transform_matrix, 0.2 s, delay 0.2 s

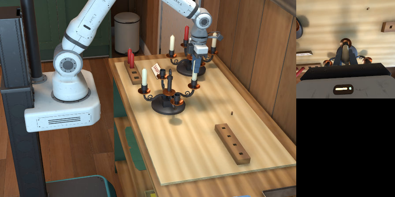R 585 -48 188, -3 0 -100, 0 -100 0, 20. Base. Camera -6 -1535 998, 22 83 -52, 97 -24 3
matrix: 1.000 0.002 -0.031 0.585 0.002 -1.000 0.001 -0.048 -0.031 -0.001 -1.000 0.188; gripper: 0.020
base: 0.000 0.000 0.000

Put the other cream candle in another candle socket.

matrix: 1.000 0.002 -0.031 0.584 0.002 -1.000 0.001 -0.048 -0.031 -0.001 -1.000 0.179; gripper: 0.016
